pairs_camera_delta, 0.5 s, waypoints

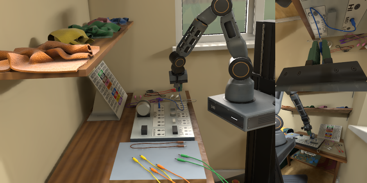R 229 -21 1679, 13 78 62, -99 9 9, 10. Base. Camera 676, -6 -95 -31

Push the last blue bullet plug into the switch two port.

position x=+22 y=+39 z=+59 rotation rx=+12.1 ry=-0.5 rz=+0.4 grip=-10 | base forward=+0 left=+0 turn_left=+0.0
